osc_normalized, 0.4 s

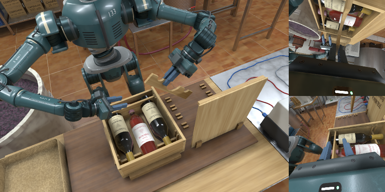R 412 -39 222, -17 88 -45, 98 18 -4, 36. L 478 139 325, -1 -73 -68, 100 -1 -1, 8. Base. Camera 950 -92 876, -61 18 -77, 39 92 -9

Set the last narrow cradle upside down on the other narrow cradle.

[0.075, -0.021, 0.097, 0.443, 0.053, 0.056, 0.35, -0.122, -0.256, 0.080, -0.448, 0.004, 0.002, 1.00, 0.000, 0.000, 0.000]
